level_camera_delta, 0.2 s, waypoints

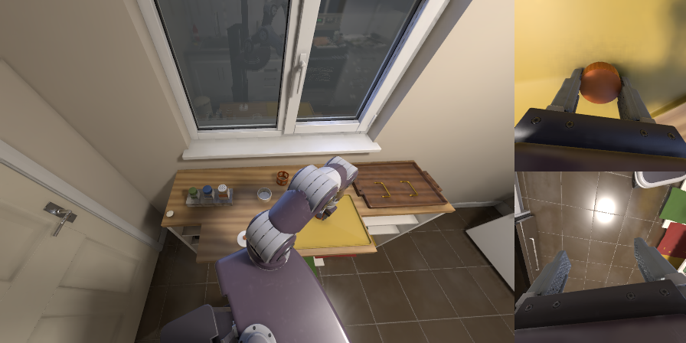R 470 678 -415, 0 100 0, -40 0 92, 94. L 345 891 406, 0 100 1, -65 -1 76, 53. Base. Head 67 52. Camera 1761, 0 78 62, 100 0 0

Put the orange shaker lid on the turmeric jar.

R500500500500500500500 L499500500500500500492 B500500500 E499500
